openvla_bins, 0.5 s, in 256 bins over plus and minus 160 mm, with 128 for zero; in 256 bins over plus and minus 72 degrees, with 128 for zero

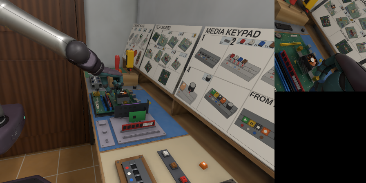R -101 4 703, 18 89 42, 65 -42 63, 10, tips 15 34 124, 24 59 125, 6 59 125, -10 40 66, -21 39 59. Base. Camera 372, 6 -92 -38

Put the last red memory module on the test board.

177 156 74 117 74 105 30 128 127 128 128 129 128 128 129 128 128 128 128 128 128 128 128 128 128
